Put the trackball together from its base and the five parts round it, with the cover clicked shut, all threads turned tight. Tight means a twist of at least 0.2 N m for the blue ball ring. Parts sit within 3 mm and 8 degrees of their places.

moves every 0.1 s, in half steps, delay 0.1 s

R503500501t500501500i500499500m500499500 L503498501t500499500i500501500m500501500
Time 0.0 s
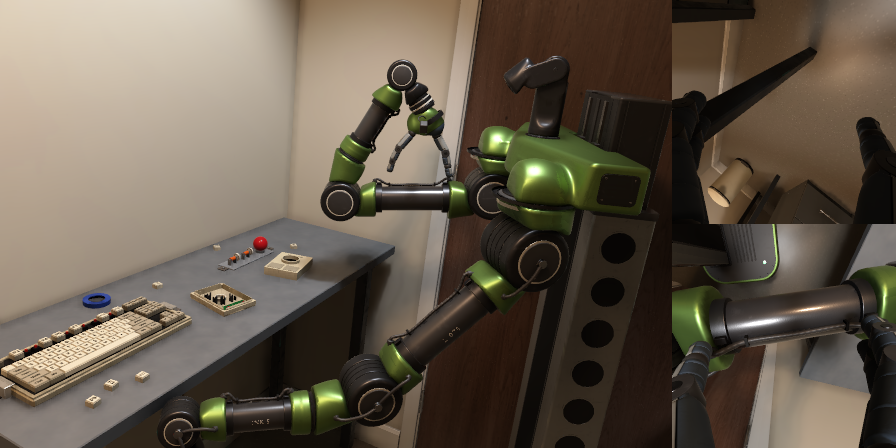C517 R559574607500600500401500512126t500425646i512574647m488574647e512598612 L434724457453588489588545485126t500575645i512426647m488426647e529653482

R501498483496502500500t500509500i500495500m500495500 L515492490503504501500t500491500i500509500m500509500
R502494454488508503500t500505500 L537482477509508499500t500488500i500512500m500512500
R500492417476510499500t500504500i500496500m500496500 L557462474506518499500t500489500i500511500m500511500
R500492387467512492500t500504500i500496500m500496500 L568442488498530501500t500489500i500511500m500511500
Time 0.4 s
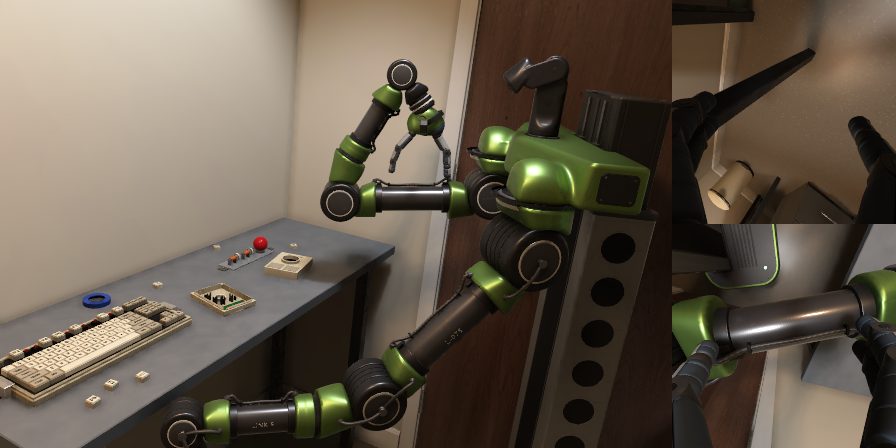C517 R558573603500600497401500514120t500431646i512569647m488569647e512598610 L437723455453588492588545484113t500566646i512436647m488436647e531655481

R496502366460508480500t500504500i500496500m500496500 L571420512484538508500t500489500i500511500m500511500
R494514358455502469500t500501500i500500499m500500499 L572404536472540512500t500489500i500511500m500511500
R491532357452496457500t500514502i500489502m500489502 L572392554463538516500t500489500i500511500m500511500
R492550362450490446500t500501500i500499500m500499500 L572386563459534518500t500489500i500511500m500511500
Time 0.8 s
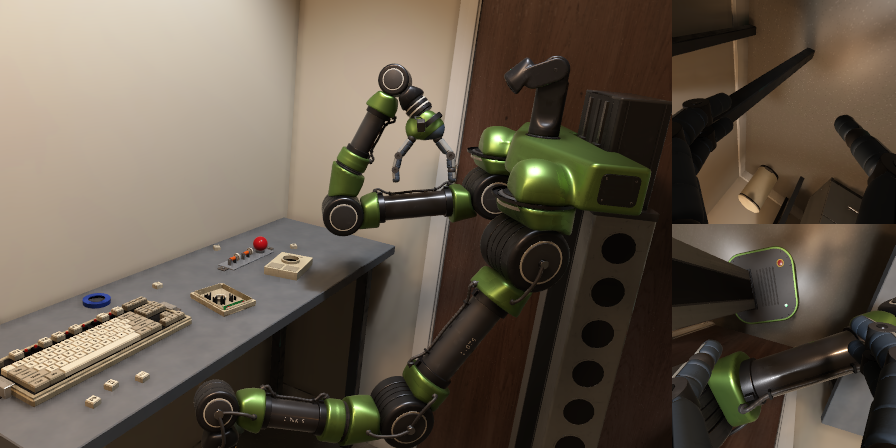C517 R558574581510596475402515516114t500434646i512566647m488566647e513603598 L448710457449586495581546463088t500553646i512448647m488448647e545665484

R496570368451488436500t500515502i500489502m500489502 L574382567458528519500t500489500i500511500m500511500
R501588377454488430500t500494498i500503499m500503499 L578380565459524521500t500489500i500511500m500511500
R510604388457490423500 L582380560460520523500t500489500i500512500m500512500
R519618401459494419500 L585380553463516523500t500488500i500512500m500512500
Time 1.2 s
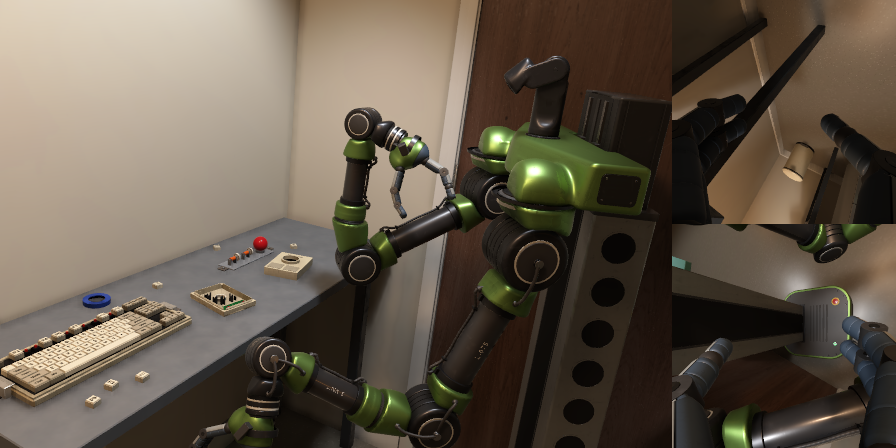C517 R557583562539581456411546504097t500444648i512558648m488558648e525631588 L459693466439578487569544443066t500542646i512459647m488459647e560673491

R532628414463500417500i500503499m500503499 L589382548465512524500t500488500i500512500m500512500
R543636429464504416500 L590382543468510525500t500488500i500512500m500512500
R554640443470512417500 L593384536471508525500t500487496i500511497m500511497
R563642458474518417500 L596388530474508526500t500496500i500504500m500504500
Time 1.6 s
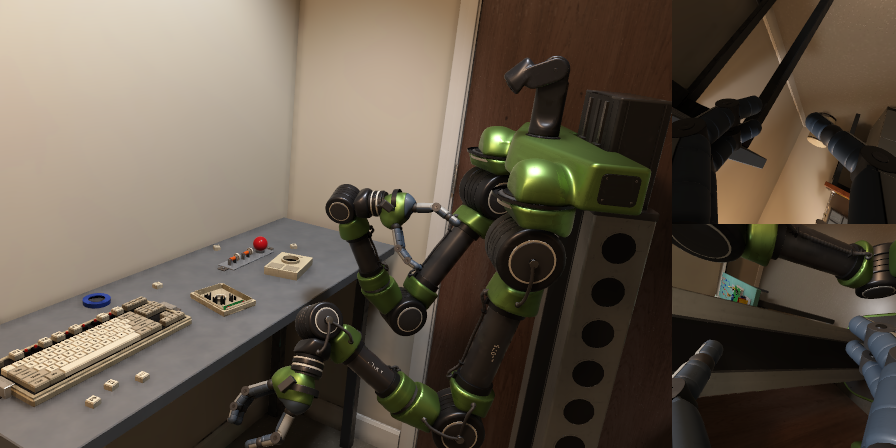C517 R563605545572537442446583486111t500436645i512564647m488564647e557664589 L474672474427564477558539428035t500526646i512474647m488474647e575677495

R572640472482524417500 L588402521479506523500t500488497i500509498m500509498
R579636486488528420500 L573420516484504519500t500478491i500518495m500518495
R576618497494528430500 L550444509490502514500t500494498i500505499m500505499
R567596505498526444500 Lt500509503i500494502m500494502
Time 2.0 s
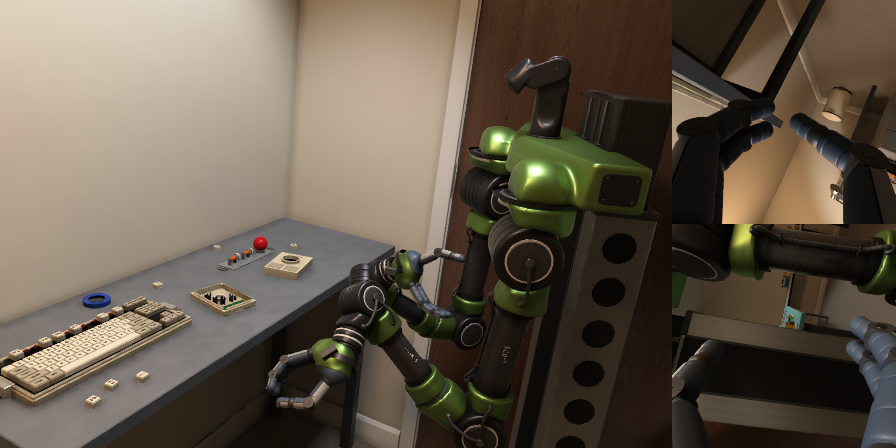C517 R574626539571496430486597480111t500435645i512564647m488564647e601678602 L488656477419552472550537422005t500509640i512488644m488488644e586678495

R548564505501518464500
R526536505
hold
Li500499500m500499500
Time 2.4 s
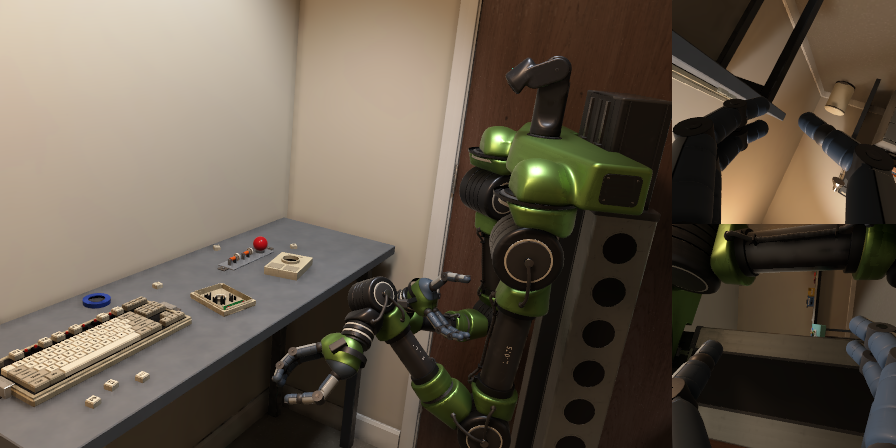C517 R581636540562482423504598480111t500435645i512564647m488564647e625676613 L490653478418550472549537421027t500522645i512479647m488479647e588678495

R503500501500500500500
L503498501
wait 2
R502496499 L502496499
R502490499e500490500 L502490499e500490500
R502480499e500480500 L502480499e500480500
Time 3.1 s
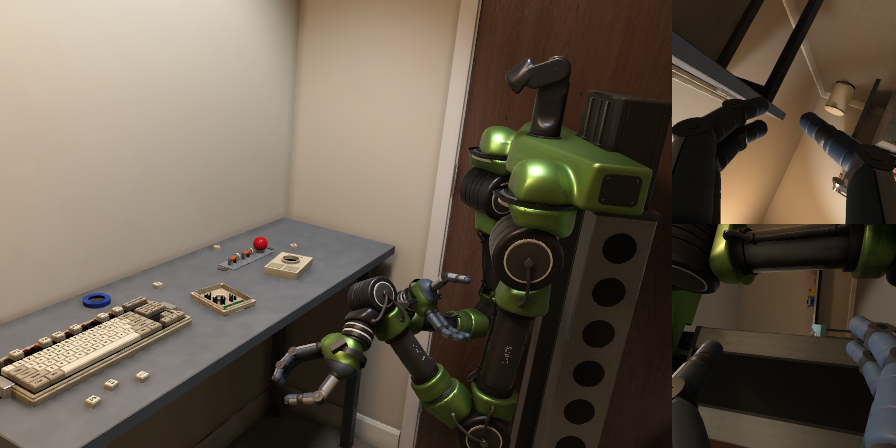C517 R581636540561481423505598480111t500435645i512564647m488564647e626676613 L490653478418550472549537421028t500523646i512478647m488478647e588678495

R503472501e500470500 L502470499e502470499
R503464501e502462499 L503464501e502462499
R503456501e502456499 L503456501e500456500
R500448500e500450500 L501448502e498450501
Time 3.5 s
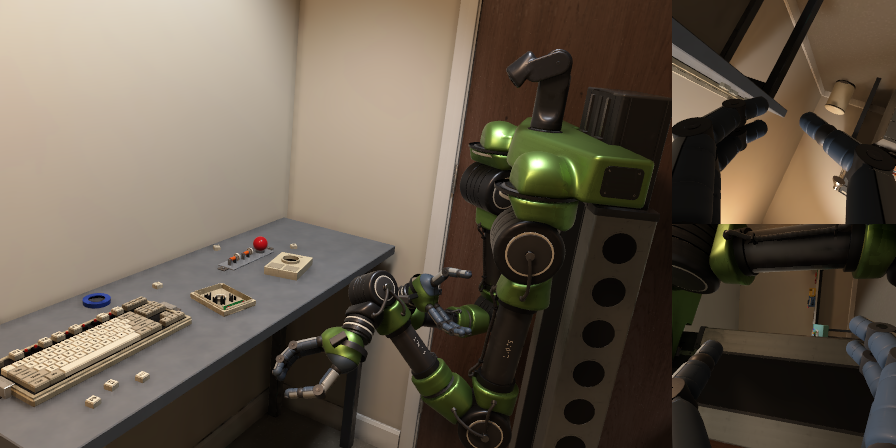C517 R581632540562481423505598480111t500435645i512564647m488564647e626672613 L490649478418550472549537421028t500523646i512478647m488478647e588675495

R500440500e500446500 L500440500e494446501
R502434499e499444498 L500432500e489444502
R503434501e500444500 L502434499e492444503
R503438501e500444500 L503436501e494444501
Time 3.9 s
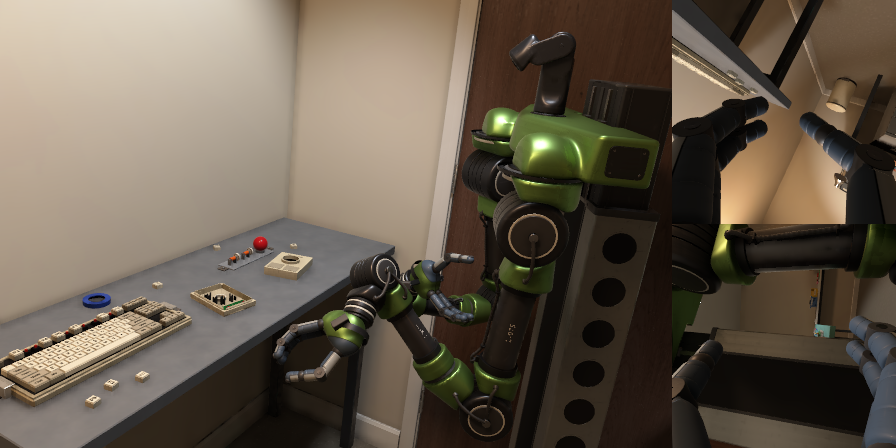C517 R581623540561481423505598480111t500435645i512564647m488564647e626663613 L490640478418550472549537421028t500523646i512478647m488478647e587666495

R503442501e500444500 L503442501e498444501
R502446499e500444500 L503444501e500444500
R502446499e500444500 L502444499e500444500
R502444499e500444500 L502444499e500444500
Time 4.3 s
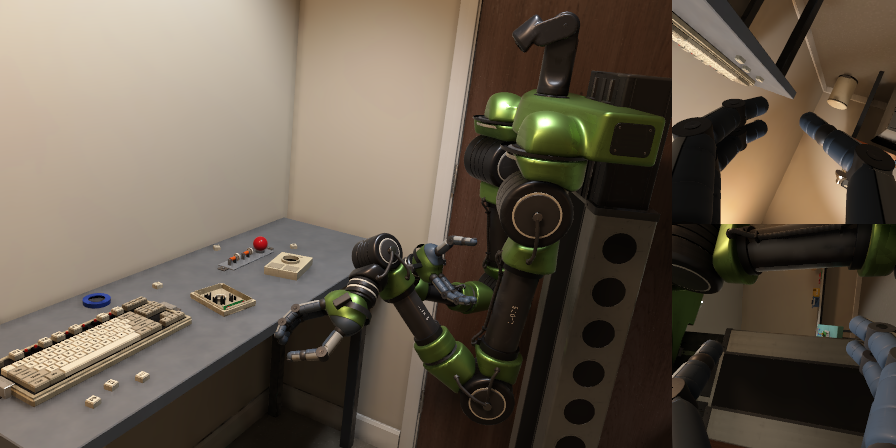C517 R581613540562481423504598480111t500435645i512564647m488564647e626654613 L490630478418550472549537421028t500523646i512478647m488478647e587657495

R503442501e500444500 L502442499e498444501
R503444501e502444499 L503444501e500444500
R501444502e502444499 L503442501e500444500
R500446500e500444500 L503444501e502444499
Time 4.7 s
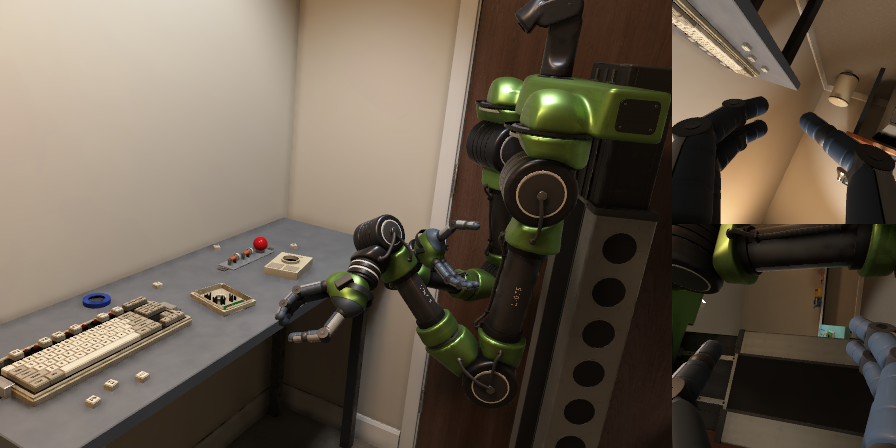C517 R581604540562481423504598480111t500435645i512564647m488564647e626645613 L490621478418550472549537421028t500523646i512478647m488478647e587648495

R502444499e500444500 L502442499e498444501
R502444499e500444500 L502444499e500444500
R503444501e503444501 L502444499e500444500
R503446501e503444501 L503446501e502444499
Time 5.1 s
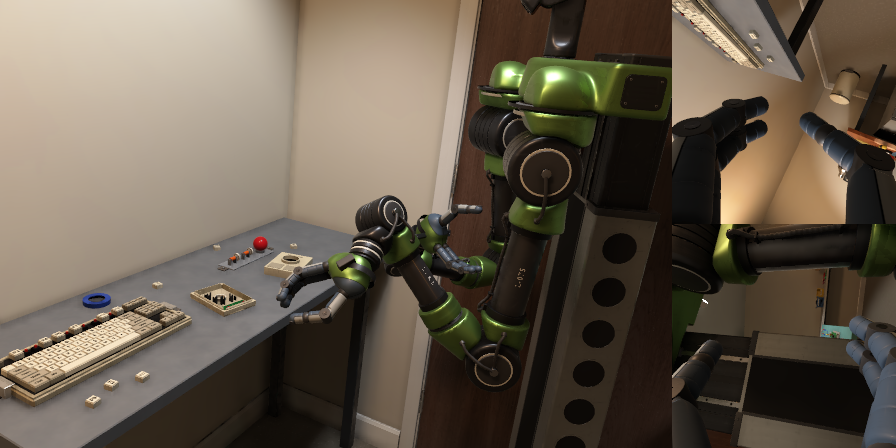C517 R581595540562481423505598480111t500435645i512564647m488564647e626636613 L490612478418550472549537421028t500523646i512478647m488478647e587639495

R503444501e503444501 L503442501e500444500
R502444499e500444500 L501444502e500444500
R502444499e500444500 L501444502e500444500
R502442499e500444500 L503442501e498444501
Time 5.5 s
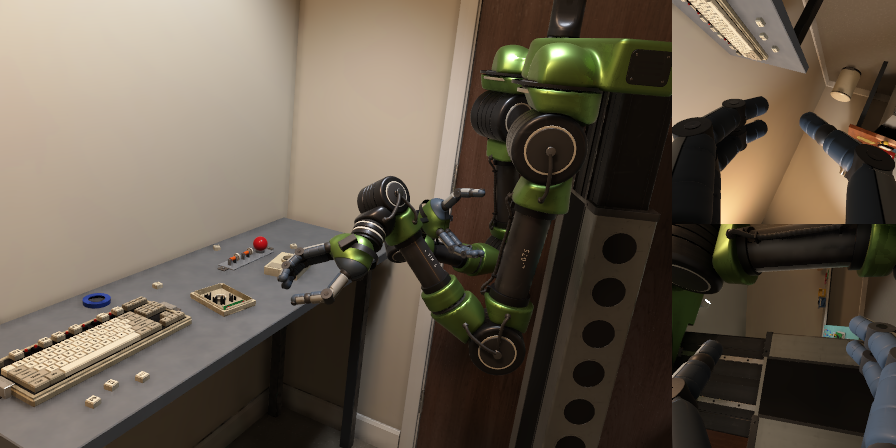C517 R581586540561481423505598480111t500435645i512564647m488564647e626627613 L490603478418550472549537421028t500523646i512478647m488478647e587630495

R503444501e502444499 L502442499e500444500
R503444501e503444501 L502444499e502444499
R503444501e503444501 L502444499e500444500
R503446501e502444499 L503446501e502444499
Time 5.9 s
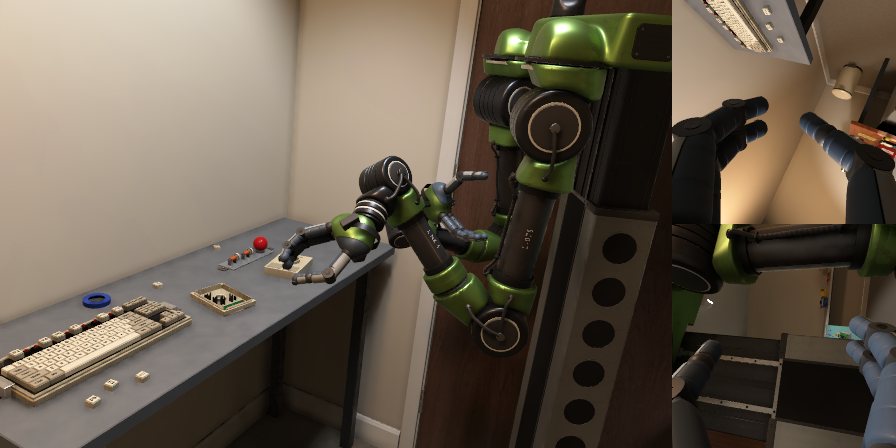C517 R581577540562481423505598480111t500435645i512564647m488564647e626618613 L490594478418550472549537421028t500523646i512478647m488478647e587620495

R503444501e500444500 L503442501e500444500
R502444499e500444500 L503442501e500444500
R502442499e500444500 L503442501e498444501
R502442499e500444500 L503442501e498444501
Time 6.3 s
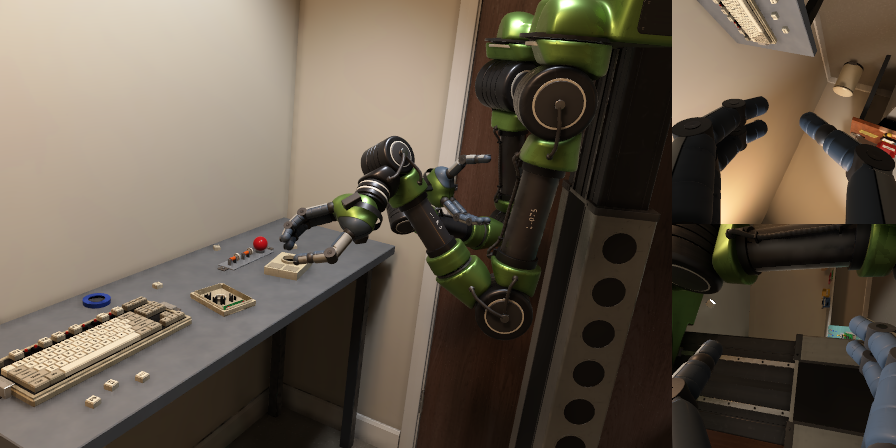C517 R581568540562481423505598480111t500435645i512564647m488564647e626609613 L490585478418550472549537421028t500523646i512478647m488478647e587611495

R503444501e502444499 L502444499e500444500
R503444501e502444499 L502442499e498444501
R503446501e503444501 L502444499e500444500
R503446501e502444499 L503444501e502444499
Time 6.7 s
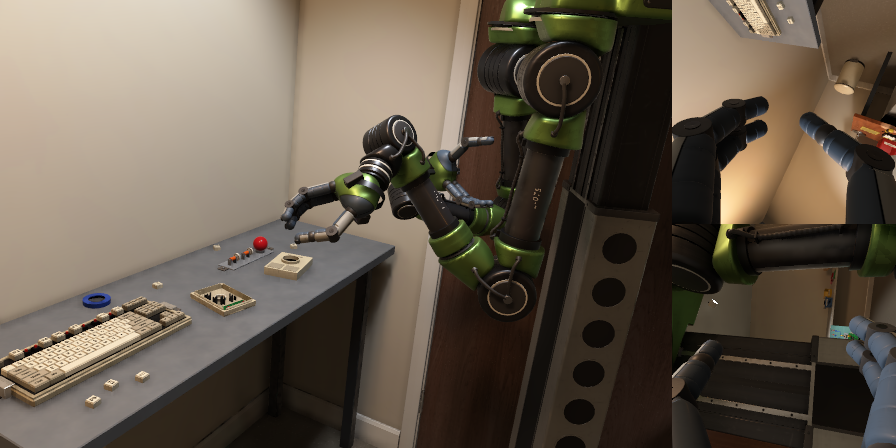C517 R581558540562481423505598480111t500435645i512564647m488564647e626600613 L490575478418550472549537421028t500523646i512478647m488478647e587602495

R503444501e500444500 L503444501e502444499
R503444501e500444500 L503444501e502444499
R502444499e500444500 L503444501e500444500
R502444499e500444500 L503444501e500444500
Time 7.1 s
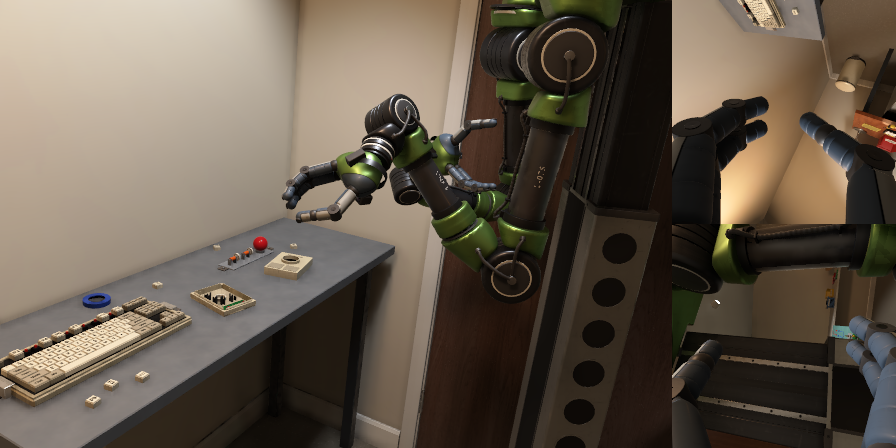C517 R581549540562481423505598480111t500435645i512564647m488564647e626590613 L490566478418550472549537421028t500523646i512478647m488478647e587593495

R502448499e500444500 L503448501e504444500
R503454501e503444501 L502452499e509444499
R503462501e503450501 L502460499e511452498
R503470501e503462501 L502468499e506462499
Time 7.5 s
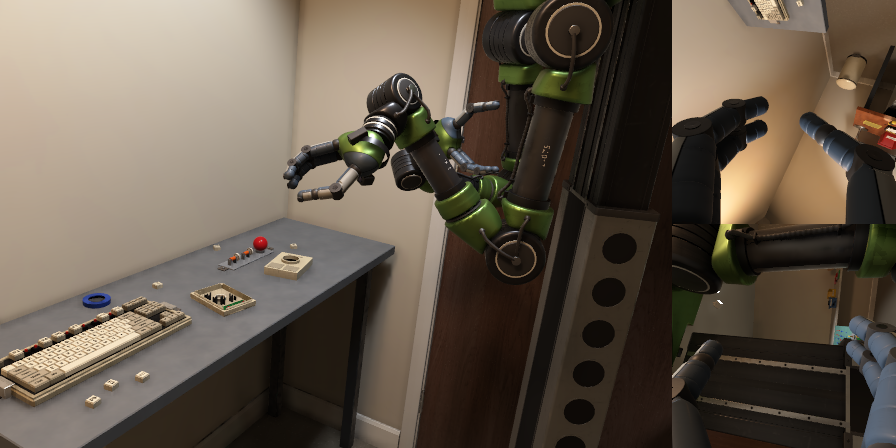C517 R581541540562481423505598480111t500435645i512564647m488564647e626581613 L490558478418550472549537421028t500523646i512478647m488478647e587584495

R503478501e503476501 L503478501e504476500
R503486501
hold
hold
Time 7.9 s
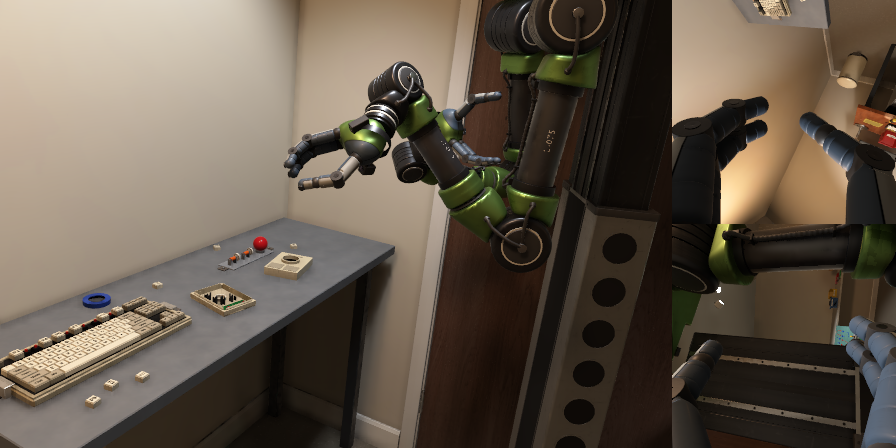C517 R581537540562481423505598480111t500435645i512564647m488564647e626576613 L490554478418550472549537421028t500523646i512478647m488478647e588579495

hold
hold
B504502494
B512506483
B522512469
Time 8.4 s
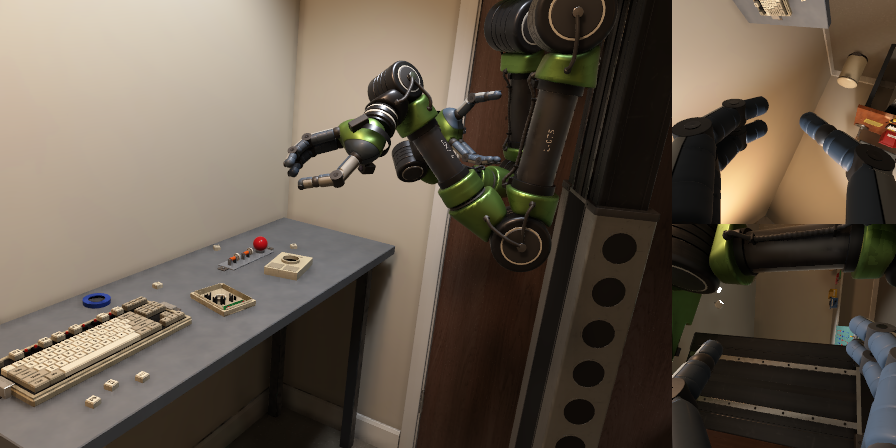C517 R581537540561481423504598480111t500435645i512564647m488564647e626576613 L490554478418550472549537421028t500523646i512478647m488478647e588579495

B531517455
B539520443
B546523435
B551525429
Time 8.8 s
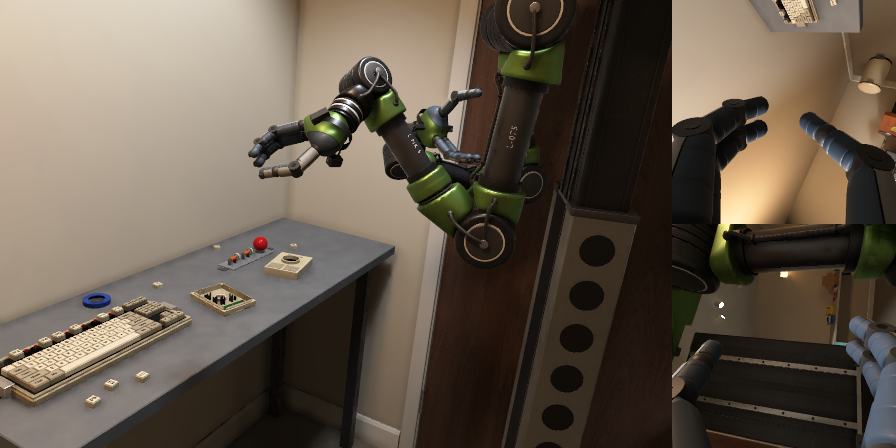C517 R568537540551482416502598479111t500435645i512564647m488564647e621576607 L470553490415549483539537416028t500523646i512478647m488478647e569579495

B553526425
B552525424
B550524428
B546522434
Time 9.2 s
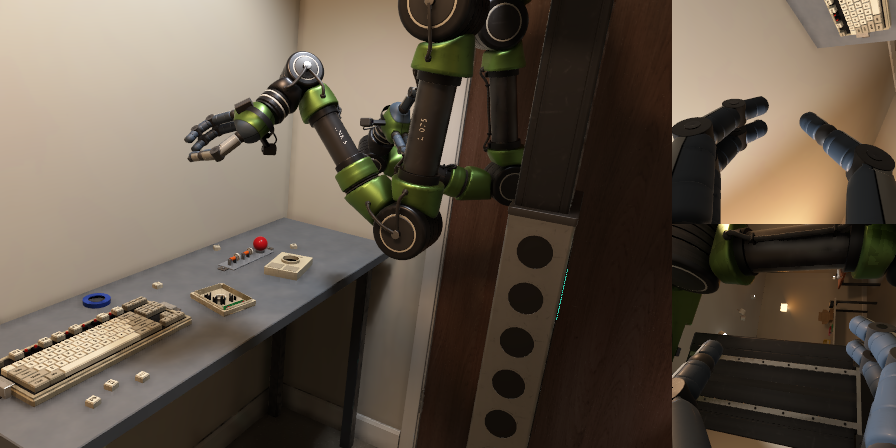C517 R543537544532481407498598480111t500435645i512564647m488564647e611576597 L436554516413550501520537409028t500523646i512478647m488478647e535579499

B540520442
B532517452
B524512465
B514507480
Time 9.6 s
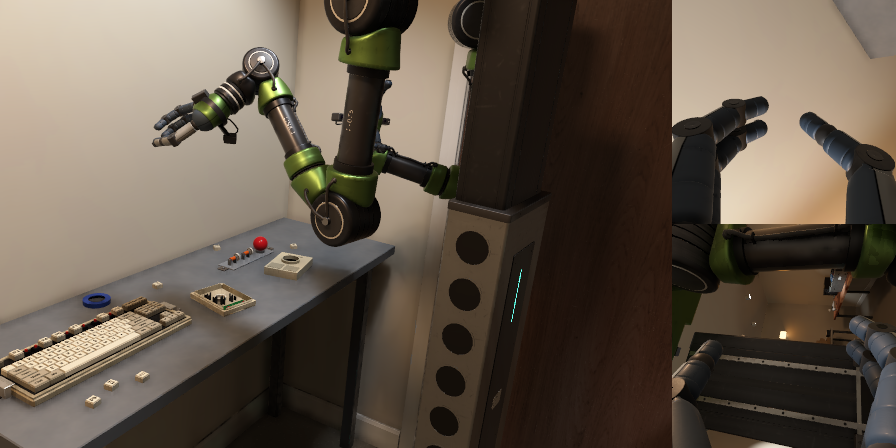C517 R525537551515481403494598480111t500435645i512564647m488564647e601576592 L415554543415550516504537407028t500523646i512478647m488478647e510579508

hold
hold
hold
hold
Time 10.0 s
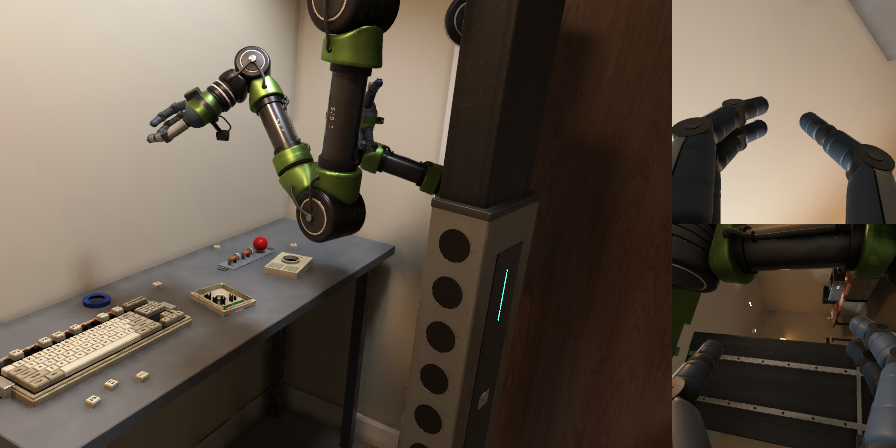C517 R522537553512481402493598481111t500435645i512564647m488564647e600576591 L412554548415550520500537407028t500523646i512478647m488478647e505579511

hold
hold
hold
hold
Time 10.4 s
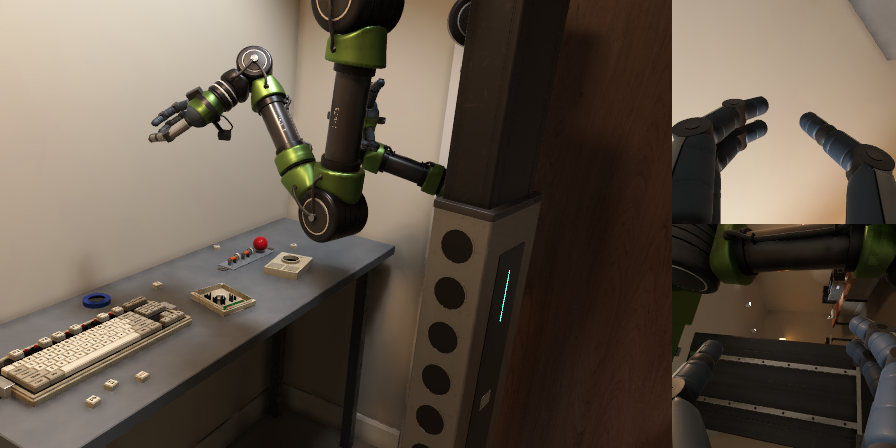C517 R523537553512481402493598481111t500435645i512564647m488564647e599576591 L412554548415550520500537407028t500523646i512478647m488478647e505579511

hold
R507512477505512485500 L512510519493514497500
R509528457510524468500 L518526541485530495500
R517554440519540448500 L528544567475548490500
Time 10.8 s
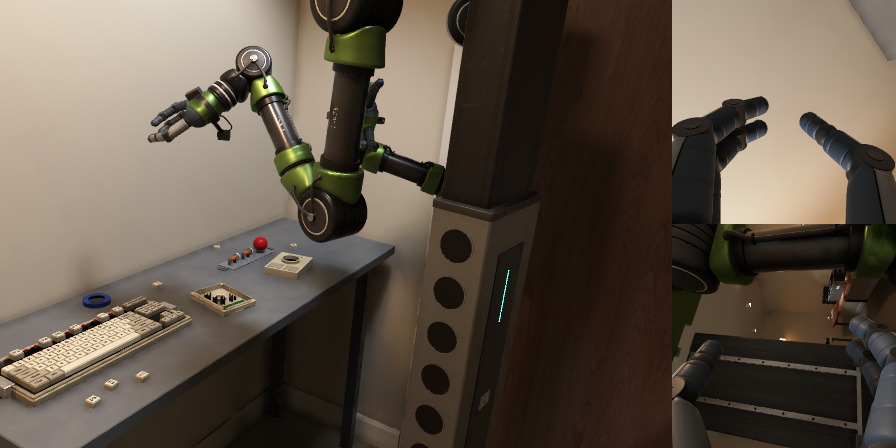C517 R522537553510482402494598481111t500435645i512564647m488564647e600576591 L412554549416550520499536407028t500523646i512478647m488478647e505579511

R526578436529550437500 L536556584467558488500
R540600451540558435500 L539566593461564487500
R550614471550560436500 L541574597456566485500
R560620502561558443500 L538578594454564486500
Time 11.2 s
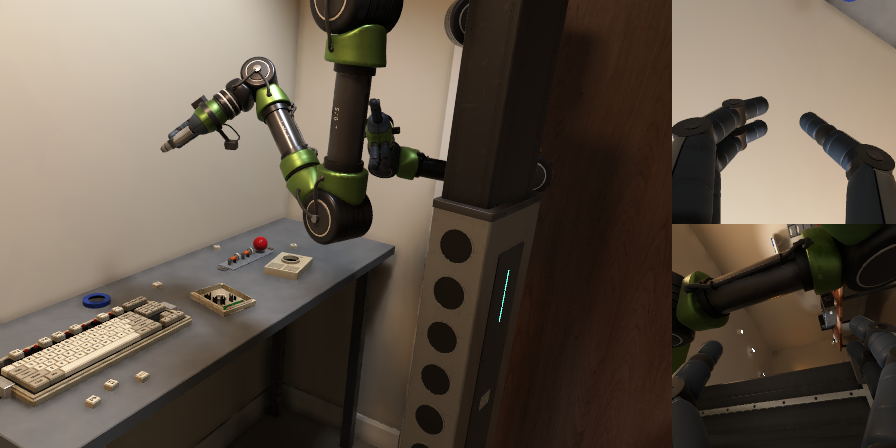C517 R525548543482496402523597492111t500435645i512564647m488564647e625565593 L417563562427560534473521406028t500523646i512478647m488478647e507579509

R567614524565550450500 L533576590452558487500
R563594541559540463500 L524566577458548489500
R551570541549530472500e561398613 L518552559464536492500
R532542532533518484500e528436594 L509534537478522495500
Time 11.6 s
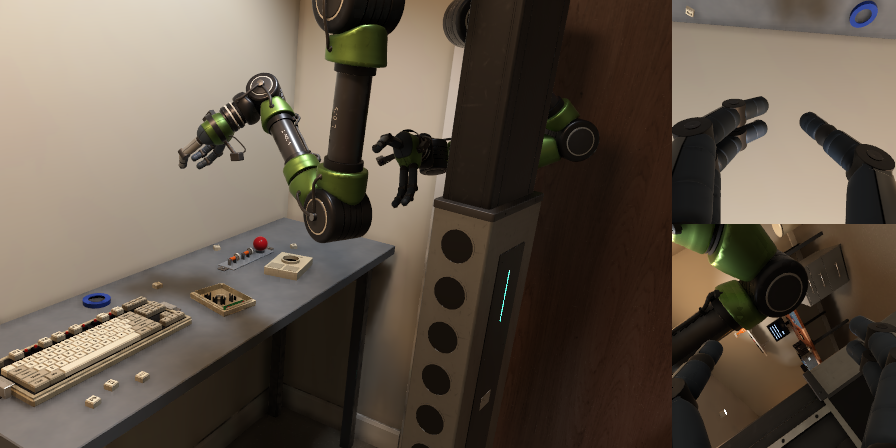C517 R534567545459536416551585512111t500435645i512564647m488564647e649544604 L423575577445574538444500417028t500523646i512478647m488478647e506579510

Re509468563
hold
hold
hold
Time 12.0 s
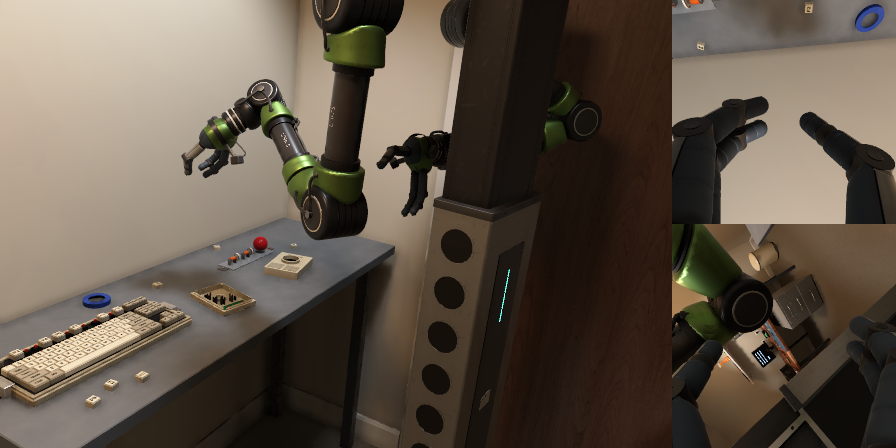C517 R538573549456550425558579519111t500435645i512564647m488564647e653536616 L425580582450579535436494423028t500523646i512478647m488478647e505579512

hold
hold
R482518509516504507500e487510520 L505516520493508497500
R463540520535510514500e470520547 L510536543485516495500
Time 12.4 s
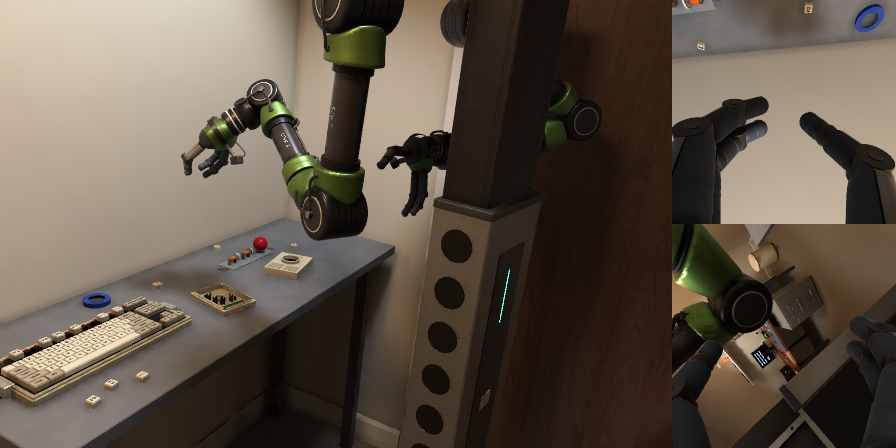C517 R538573549456550426558579519111t500435645i512564647m488564647e653536616 L425580581450579535436494423028t500523646i512478647m488478647e505579512

R441568534555516520500e451534566 L519560573475528494500
R430586546568520522500e435544573 L525576593468536494500
R425600558575522522500e427548569 L531586603462542493500
R425604565579524521500 L536590607462548493500
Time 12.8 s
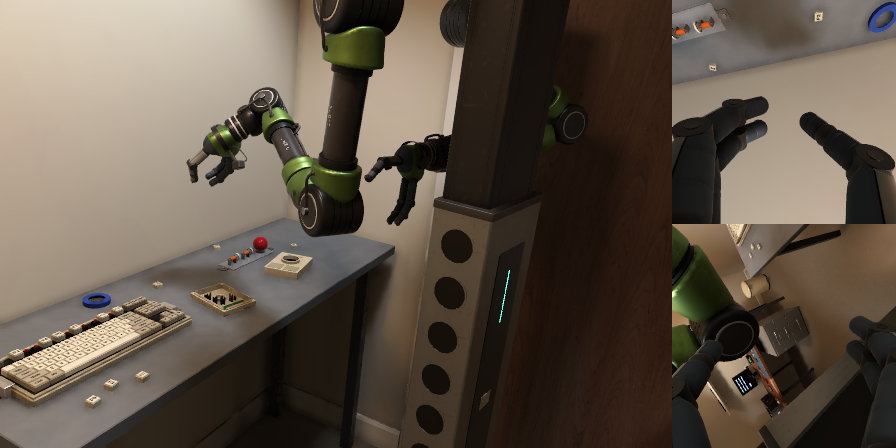C517 R531583554447562443553577535111t500435645i512564647m488564647e646540625 L428588591456584532427487433028t500523646i512478647m488478647e503578516

R430606569581524520500 L542592606461552491500
R437608572580524519500 L546592604462554493500
R443610575582524518500 L549592601462558493500
R450610578582526518500 L551594600464560494500
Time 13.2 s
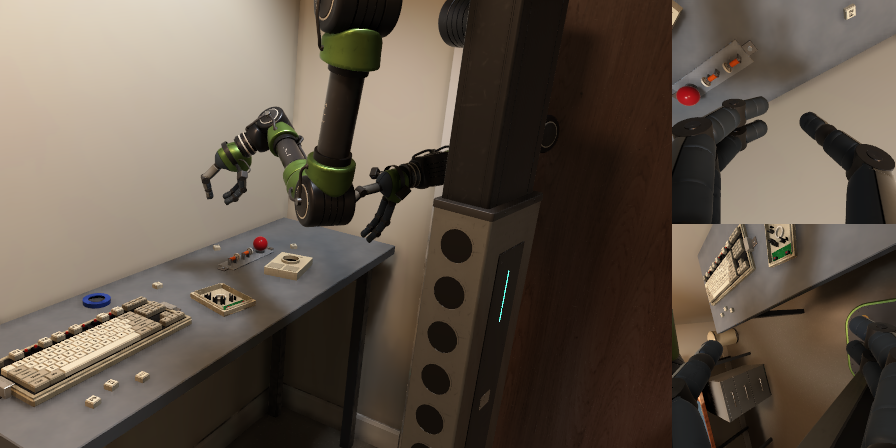C517 R520598565435572476551565557111t500435645i512564647m488564647e634549633 L433601607466591524413479456028t500523646i512478647m488478647e500577526

R457610583586526517500 L550596599465566493500
R466608585587528519500 L549596597468570494500
R478604586589528518500 L545596595472572494500
R490596582589526518500 L543592591477572493500
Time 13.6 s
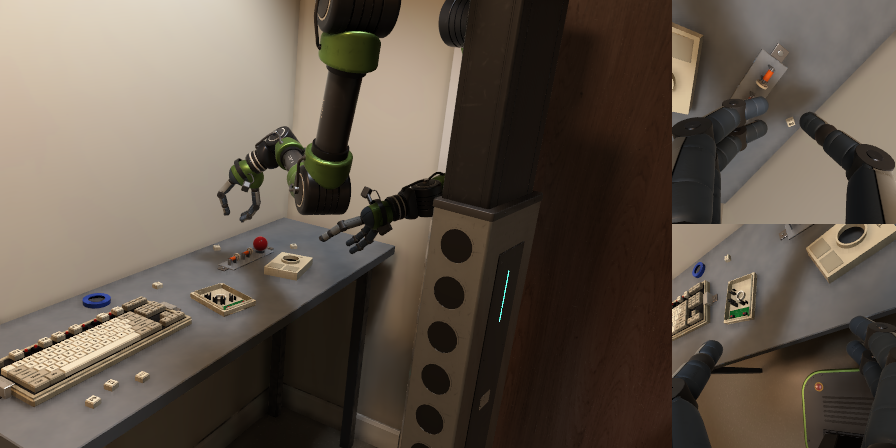C517 R511619581428565524556535575111t500435645i512564647m488564647e619558636 L442619625477596512403477498028t500523646i512478647m488478647e498574536

R498576569578522515500 L533578576484564493500
R504556552561518511500 L525562560490552495500
R505532530538512507500 L515538535496534498500
hold
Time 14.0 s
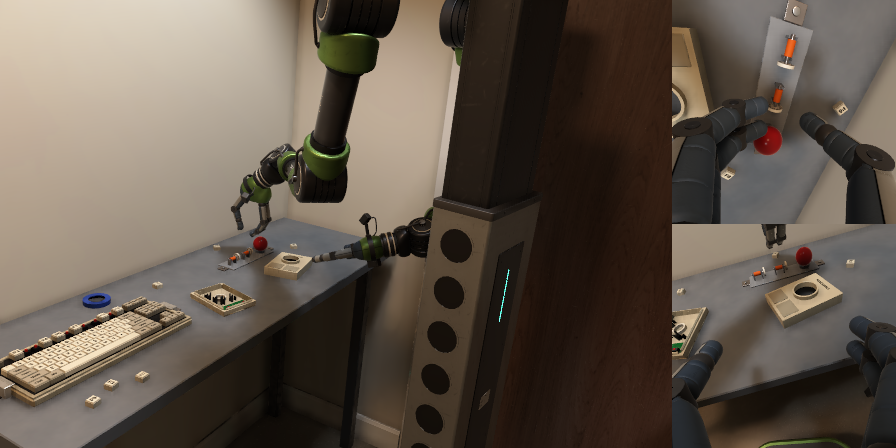C517 R510631593428542555563508577111t500435645i512564647m488564647e606565633 L448632638483598507407481533028t500523646i512478647m488478647e497571546

hold
L500498500502502499500
hold
hold
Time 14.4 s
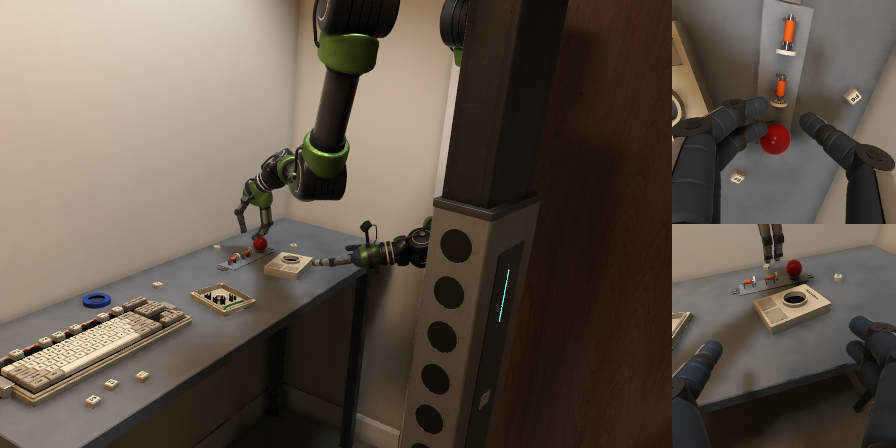C517 R510634596429534562566501575111t500435645i512564647m488564647e603567632 L449636641484598508412482543028t500523646i512478647m488478647e497570547

hold
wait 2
R501498494 L501498494
hold
L500498496
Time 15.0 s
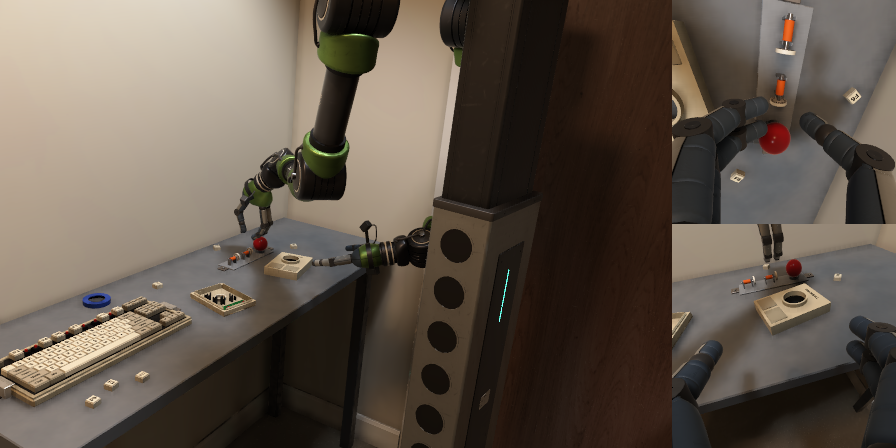C517 R510634596429534562566501575111t500435645i512564647m488564647e603567632 L449635641485598508412483543028t500523646i512478647m488478647e497570547

hold
hold
L498516497
L495534496500498500500
L492548495
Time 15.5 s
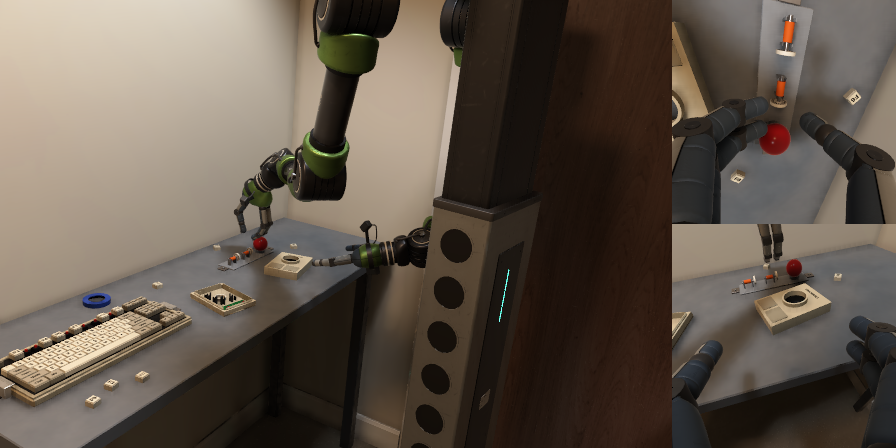C517 R510634596429534562566501575111t500435645i512564647m488564647e603567632 L449636641485598508412483543028t500523646i512478647m488478647e497570547

L491550496500496500500
L492550495
L498546497
L500536496
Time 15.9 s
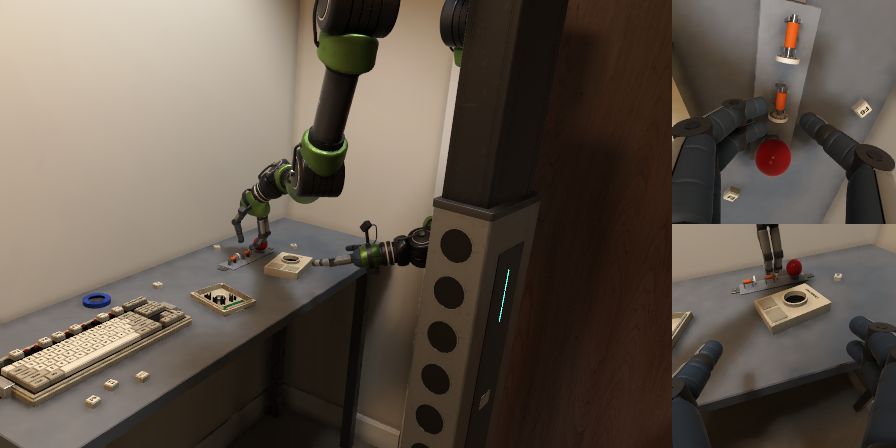C517 R510634596429534562566501575111t500435645i512564647m488564647e603567632 L448644641485599508411483542028t500523646i512478647m488478647e495569549

L501526497
hold
hold
hold
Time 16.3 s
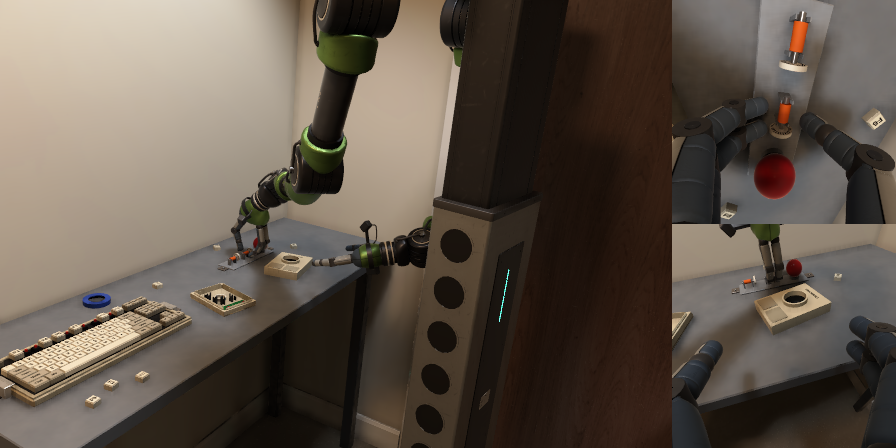C517 R510634596429534562566501575111t500435645i512564647m488564647e603567632 L448649641485599508411483542028t500523646i512478647m488478647e495568551

L501500497
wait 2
Lt500495500i500505500m500505500
hold
Lt500495500i500505500m500505500
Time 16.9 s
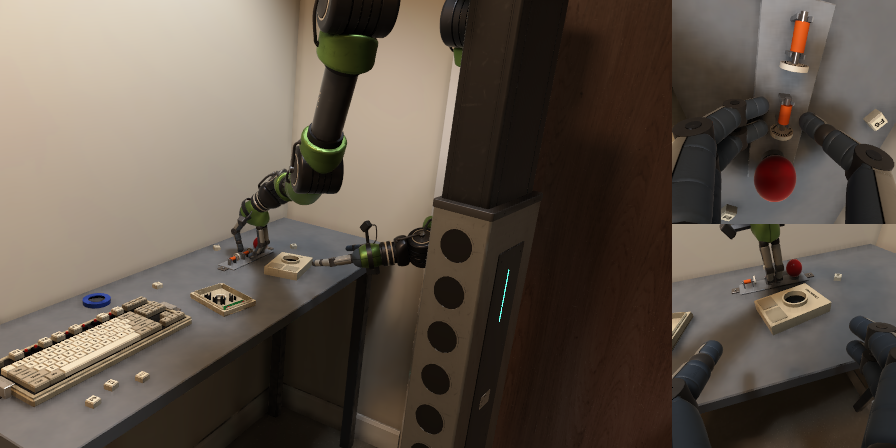C517 R510634596429534562566501575111t500435645i512564647m488564647e603567632 L448650641485599508411483542024t500521646i512480647m488480647e495568551

Lt500495500i500505500m500505500
Lt500495500i500505500m500501500
Lt500495500i500505500
Lt500495500i500505500
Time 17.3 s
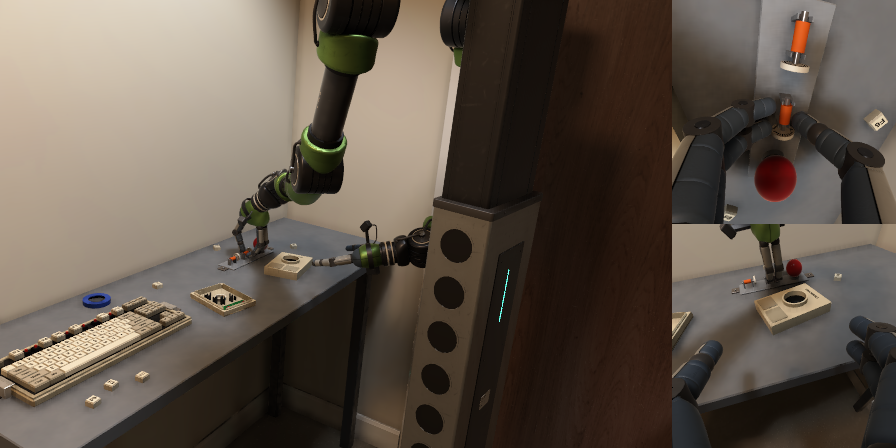C517 R510634596429534562566501575111t500435645i512564647m488564647e603567632 L448650641485599508411483542014t500515646i512486647m488482647e495568551

Lt500495500i500505500
Lt500500499i500505500
Lt500498499i500501499m500502499
Lt500495498i500503498m500505498
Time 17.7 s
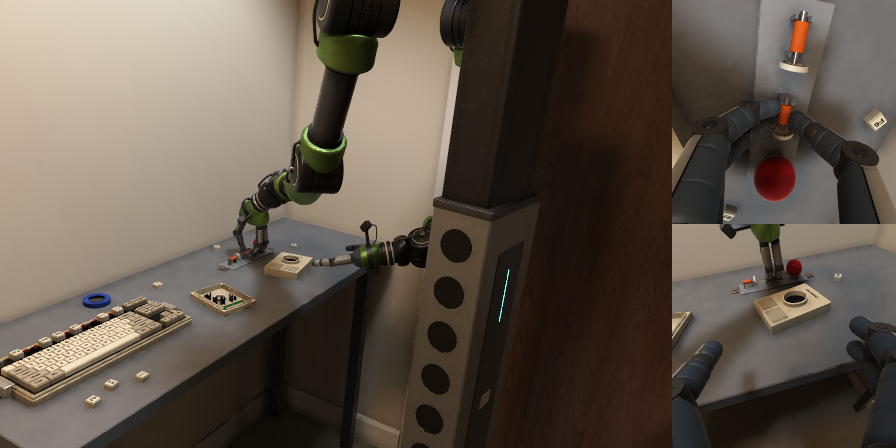C517 R510634596429534562566501575111t500435645i512564647m488564647e603567632 L448650641485599508411483542010t500512646i512489647m488482647e495568551

Lt500491497i500504498m500507498
Lt500490496i500506497m500508497
Lm500507498
L501494497i500507498
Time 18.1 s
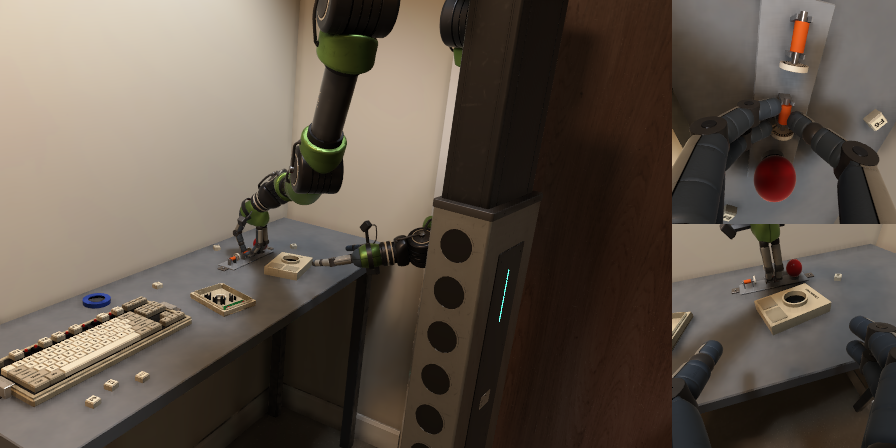C517 R510634596429534562566501575111t500435645i512564647m488564647e603567632 L448650641485599508411483542008t500511645i512489646m488483647e495568551

L501488497
L501476497
L501464497
L501444490502496499500
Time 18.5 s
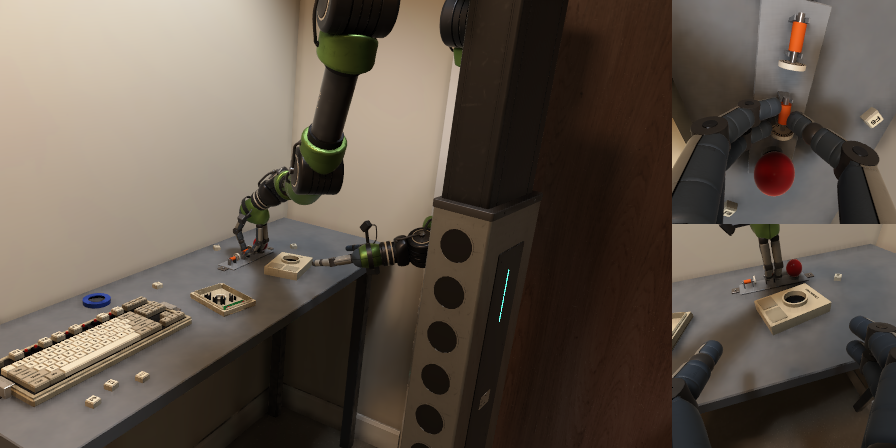C517 R510634596429534562566501575111t500435645i512564647m488564647e603567632 L448648641485599508411483542008t500511645i512489647m488483647e495568550

L497420476500488500500
L494414445500474500500
L489430406500454500500
L486456375499436498500
